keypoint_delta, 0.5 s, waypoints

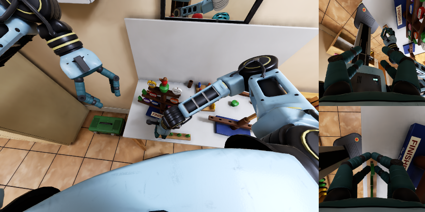R -1 587 172, -26 97 2, 9 0 100, 0, tips 19 -8 130, 19 6 130, -19 11 131, -19 -9 131. L -164 271 190, 29 91 -31, 73 0 68, 43, tips 19 29 131, 19 -30 131, -19 -30 131, -19 29 131. Base. Head -14 60. Camera 661, 0 87 50, 100 0 0

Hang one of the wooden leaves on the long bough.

R504489503504502494504502494t500502500i500498499m500494498r500506498 L499500499504499504498499498i500500500m500501500r500500500 B500500500
